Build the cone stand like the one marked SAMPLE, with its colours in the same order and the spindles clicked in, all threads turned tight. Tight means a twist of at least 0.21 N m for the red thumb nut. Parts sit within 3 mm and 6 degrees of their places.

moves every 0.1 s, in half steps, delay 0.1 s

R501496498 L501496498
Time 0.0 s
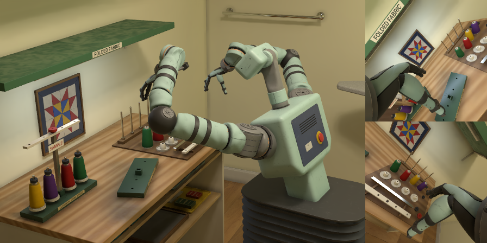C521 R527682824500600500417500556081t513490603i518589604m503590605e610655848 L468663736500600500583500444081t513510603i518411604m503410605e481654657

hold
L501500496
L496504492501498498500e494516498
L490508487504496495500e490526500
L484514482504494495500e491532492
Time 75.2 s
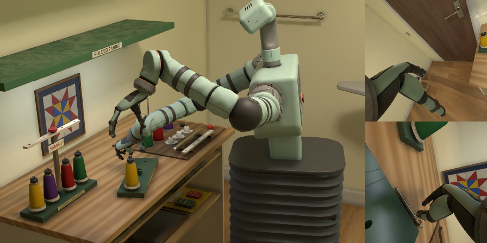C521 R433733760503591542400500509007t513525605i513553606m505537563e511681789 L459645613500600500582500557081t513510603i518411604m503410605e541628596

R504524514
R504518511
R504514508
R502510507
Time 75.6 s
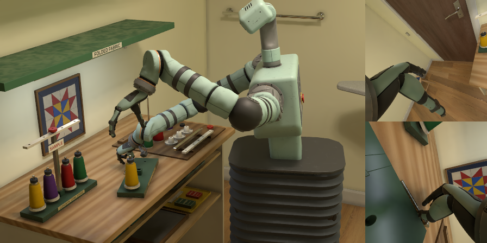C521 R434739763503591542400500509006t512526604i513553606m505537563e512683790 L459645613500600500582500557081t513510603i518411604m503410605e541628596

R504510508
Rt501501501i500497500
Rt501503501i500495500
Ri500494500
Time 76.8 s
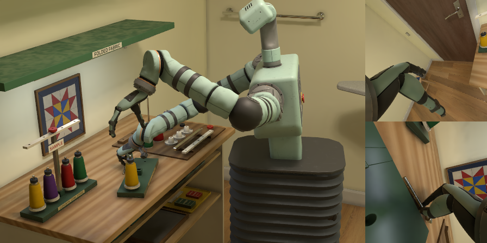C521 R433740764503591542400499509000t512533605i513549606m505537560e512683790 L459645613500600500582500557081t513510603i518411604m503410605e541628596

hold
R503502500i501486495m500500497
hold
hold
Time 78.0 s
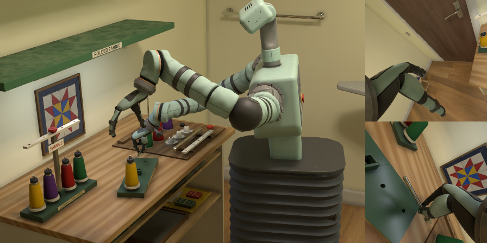C521 R450726768502599517400500508000t513533605i513548606m505538553e523688815 L459644614500600500582500557081t513510603i518411604m503410605e541628596

R570474505464500500500
R564476497464500500500
R559480484463500501500
R555484470462500500500
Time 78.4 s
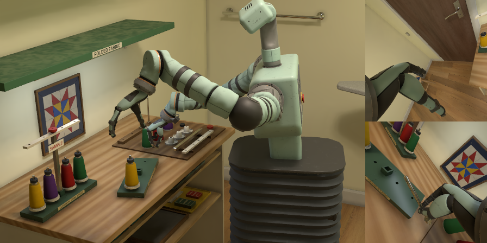C521 R465721768501600491400502507000t513533604i513548606m505538553e535691828 L459645613500600500582500557081t513510603i518411604m503410605e541628596

R549488455464498500500
R539494442464498500500
R527496434463500501500
R514498434463500501500
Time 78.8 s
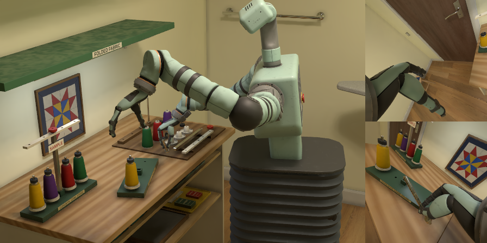C521 R476719758501593464400503506000t513533604i513548606m505538553e543696829 L459645614500600500582500557081t513510603i518411604m503410605e541628596

R499500435463500501500
R484500441465500502500
R472500449465498502500
R461500453463498501500
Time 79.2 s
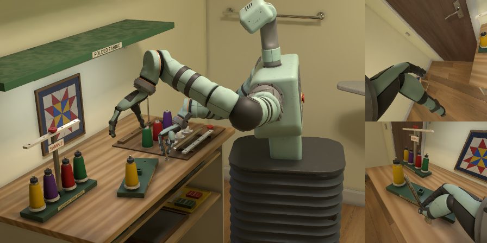C521 R475719742500580440400504505000t513533604i513548606m505538553e546704822 L459645613500600500582500557081t513510603i518411604m503410605e541628596

R450502457463500501500
R439502461465500502500
R432500463465500502500
R431500465465500502500
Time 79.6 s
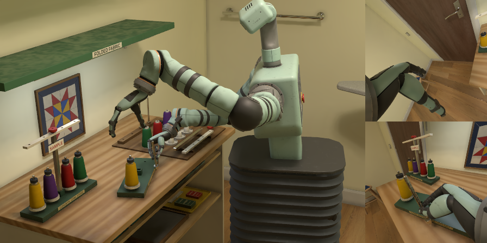C521 R464719732501561421400505503000t513533604i513548606m505538553e542706814 L459645613500600500582500557081t513510603i518411604m503410605e541628596

R440500470470502502500
R454500478478502502500
R470498486485502503500
R484496495492502501500
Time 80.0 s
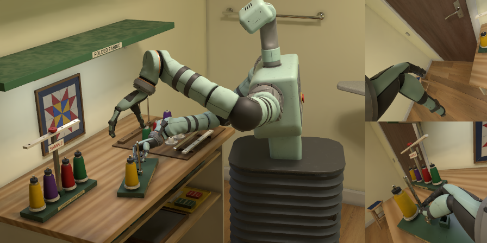C521 R451719724500542409400504502000t513533604i513548606m505538553e534704807 L459645613500600500582500557081t513510603i518411604m503410605e541628596

R494496501t501509497i502489496
Rt501506498i501492497
Rt501505499i501494498m500499501
R502498501m500499502
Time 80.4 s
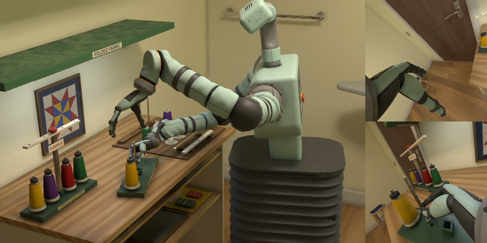C521 R448719723500538408400504502000t512532604i513548606m505538553e533703805 L459645613500600500582500557081t513510603i518411604m503410605e541628596

hold
Rt501507498m500500502
hold
hold
R503504503499500502500
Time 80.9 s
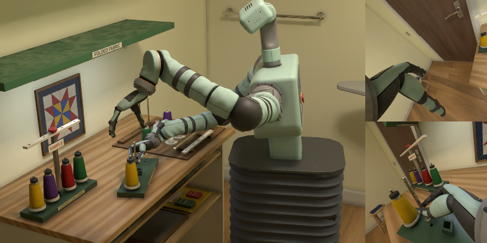C521 R448719723500539408400504502000t512532605i513548606m505537556e533703805 L459645613500600500582500557081t513510603i518411604m503410605e541628596

R503512503496500502500
R503510500
R501506498
R500504497
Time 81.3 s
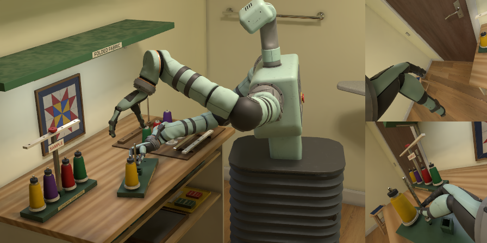C521 R448722723499537407400503502000t512532605i513548606m505537556e533704805 L459645613500600500582500557081t513510603i518411604m503410605e541628596

R501502498
R502502501
R503502503
hold
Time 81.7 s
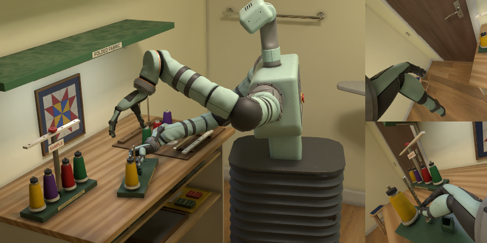C521 R448723722499537407400503502000t513532605i513548606m505537556e533704804 L459645613500600500582500557081t513510603i518411604m503410605e541628596

hold
hold
R503502503
R503506503t501505499i501496499
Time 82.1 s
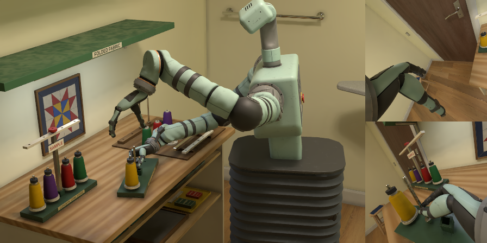C521 R448724723499537407400503502000t513532605i513548606m505537556e533704804 L459645613500600500582500557081t513510603i518411604m503410605e541628596

R503504503t500502500i500499500
Rt500499500i500501500
Rt500498500
Rt500498500i500501500
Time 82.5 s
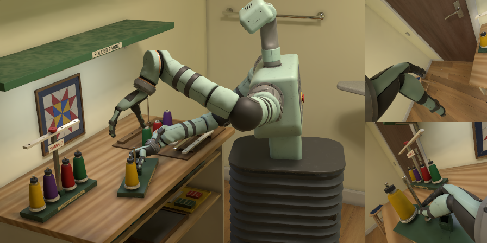C521 R448725723499537407400503502000t513531605i513550606m505537556e533704804 L459645613500600500582500557081t513510603i518411604m503410605e541628596

Rt500497500i500502500
Rt500494499i499505499m500500501
Rt500492499i499507499m500500502
hold
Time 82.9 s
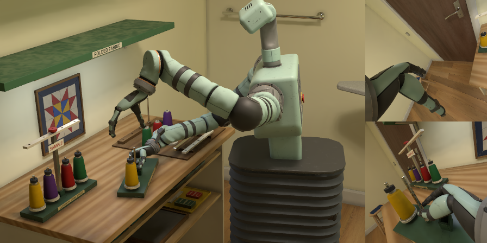C521 R448725723499537407400503502006t513527605i513552606m505537557e533704804 L459645613500600500582500557081t513510603i518411604m503410605e541628596

R503492515i500503500m500500502
R502482535t500499500m500500502
R502472548
R504464552m500500502
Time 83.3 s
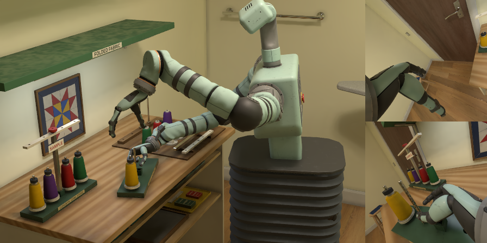C521 R448723728499537407400503502012t512522604i513557605m505537559e534703807 L459645613500600500582500557081t513510603i518411604m503410605e541628596

R504462539
R502466520m500500502
R501474506
hold
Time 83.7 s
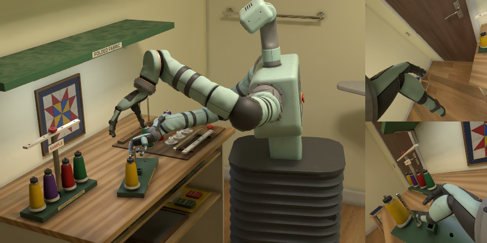C521 R448716734499537407400503502012t512522604i513557605m505537561e535701814 L459645614500600500582500557081t513510603i518411604m503410605e541628596

Rm500500501
hold
hold
Rt500499500i500502500m500500501
Rt500491502i500511502m499501512
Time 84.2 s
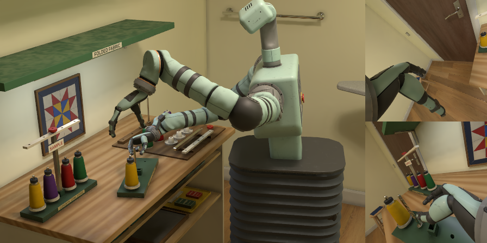C521 R448715734499537407400503502012t512522604i513557605m505537562e534700814 L459645613500600500582500557081t513510603i518411604m503410605e541628596

Rt500480501i501522501m498512530
Rt500473499i502526499m497538539
Rt500476497i504521497m498545529
Ri504511498m500538513
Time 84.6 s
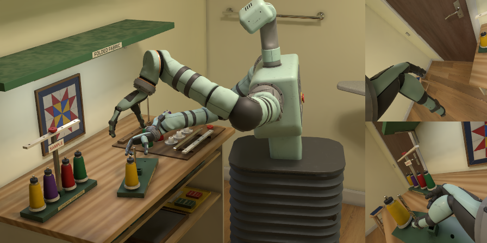C521 R448715734499537407400503502057t512500605i514582606m503559600e534700814 L459645613500600500582500557081t513510603i518411604m503410605e541628596

Rm501522502
hold
hold
R503494497510500500500t500507501i500496501m500499499
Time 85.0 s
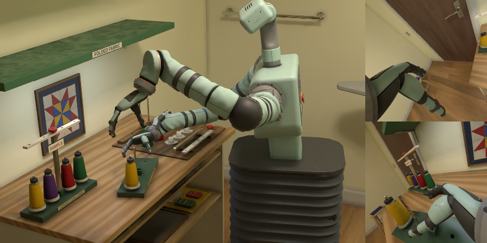C521 R448715734499537407400503502081t512490603i518589604m503589606e534700814 L459645613500600500582500557081t513510603i518411604m503410605e541628596

R503490493520498501500t500513502i500490501m500492500
R503484490528498500500t500516501i500486501m500489500
R503484487533500501500t500514500i500489500m500488500
R503484484536500500500t500511500i500490500m500488500
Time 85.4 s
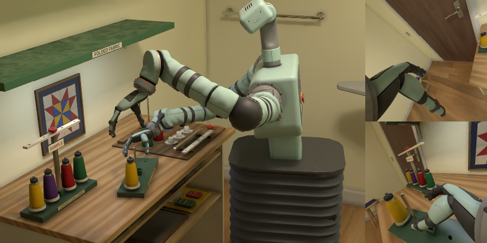C521 R448714732500552414400503502062t512504605i517576606m504580605e532698814 L459645613500600500582500557081t513510603i518411604m503410605e541628596

R501484486536498500500t500512500i500490500m500488500
R501482486536498500500t500515500i500489500m500488500
R503482487536500500500t500512500i500489500m500488500
R503482487537500502500t500509500i500488500m500488500
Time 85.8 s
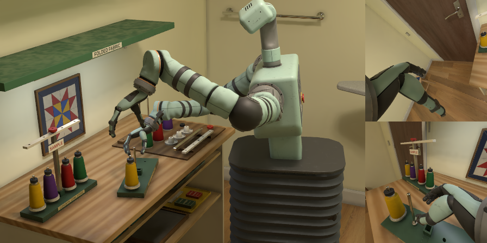C521 R448712729500573431400502502033t512519605i517564606m504565606e525693811 L459645613500600500582500557081t513510603i518411604m503410605e541628596

R503482487537500502500t500503500i500494500m500494500
R503484487537498499500t500502500i500495500m500494500
R501482486537498499500t501505498i500494498m500497499
R502470481536500500500t503523491i500483494m500491497
